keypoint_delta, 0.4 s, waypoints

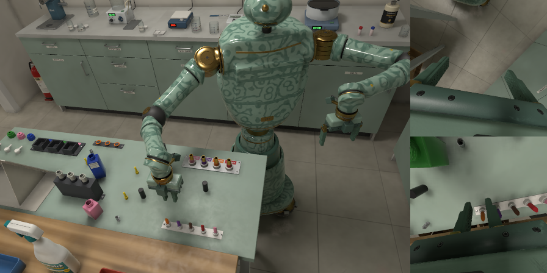R -207 860 592, 0 100 1, 97 0 -23, 26. L 428 819 785, 0 100 0, 99 0 12, 110. Base. Camera 952, -7 69 72, 100 9 0

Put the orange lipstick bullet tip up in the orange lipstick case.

R485515445498500498498501497 L500500500 B500500500
